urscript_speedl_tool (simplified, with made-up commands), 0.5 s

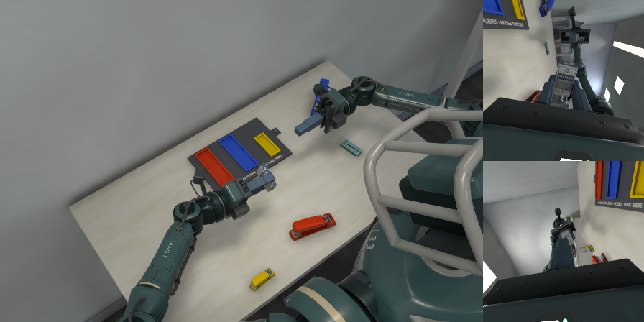R 135 976 792, -81 3 -59, -1 100 7, 0. L 46 987 646, 82 15 55, 28 -95 -16, 31. Base. Camera 1124, -1 81 58, 100 1 0

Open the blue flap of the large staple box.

right: speedl(in_tool([0.002, -0.003, 0.132, 0.04, 0.01, 0.07]), a=5)
right: rq_move(254)
left: speedl(in_tool([0.006, 0.019, 0.031, -0.24, 0.07, -0.50]), a=5)
left: rq_move(186)
set_base([0.000, 0.000, 0.000])
